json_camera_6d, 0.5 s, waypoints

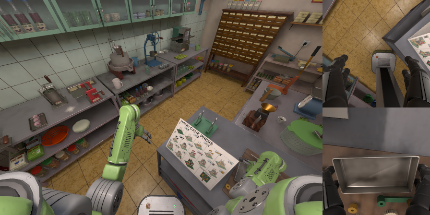R 553 444 717, 0 69 72, 65 -55 53, 126, tips 18 -93 134, 18 94 134, -18 94 134, -18 -94 134. L -145 202 677, 0 69 72, 100 1 -1, 126, tips 18 74 147, 18 -74 147, -18 -74 147, -18 74 147. Base. Camera 843, 0 -69 -72
{"right": {"position": [0.553, 0.444, 0.717], "rotation": [-0.759, -0.469, 0.451, 0.651, -0.546, 0.528], "gripper": 0.126, "thumb": [0.018, -0.093, 0.134], "index": [0.018, 0.094, 0.134], "middle": [-0.018, 0.094, 0.134], "ring": [-0.018, -0.094, 0.134]}, "left": {"position": [-0.145, 0.202, 0.677], "rotation": [0.012, -0.720, 0.694, 1.000, 0.008, -0.008], "gripper": 0.126, "thumb": [0.018, 0.074, 0.147], "index": [0.018, -0.074, 0.147], "middle": [-0.018, -0.074, 0.147], "ring": [-0.018, 0.074, 0.147]}, "base": [0.000, 0.000, 0.000]}

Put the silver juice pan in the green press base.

{"right": {"position": [0.553, 0.440, 0.713], "rotation": [-0.755, -0.475, 0.451, 0.655, -0.547, 0.520], "gripper": 0.126, "thumb": [0.018, -0.077, 0.141], "index": [0.018, 0.069, 0.145], "middle": [-0.018, 0.070, 0.145], "ring": [-0.018, -0.069, 0.145]}, "left": {"position": [-0.145, 0.202, 0.677], "rotation": [0.011, -0.720, 0.693, 1.000, 0.008, -0.009], "gripper": 0.126, "thumb": [0.018, 0.074, 0.147], "index": [0.018, -0.074, 0.147], "middle": [-0.018, -0.074, 0.147], "ring": [-0.018, 0.074, 0.147]}, "base": [0.000, 0.000, 0.000]}
